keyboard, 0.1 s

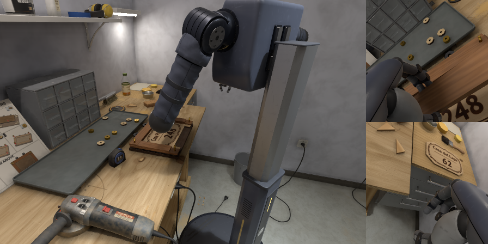R 309 423 1370, 0 100 0, -79 0 61, 18, tips 15 24 125, 15 69 126, 6 44 74, -9 40 66, -21 39 60. L -52 414 977, 0 100 0, 97 0 -24, 38, tips 15 -19 124, 24 -72 125, 6 -72 125, -10 -42 56, -22 -42 51. Base. Camera 586, 2 45 90, 100 -4 0

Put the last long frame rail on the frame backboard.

L> d17 f6 w9 x15
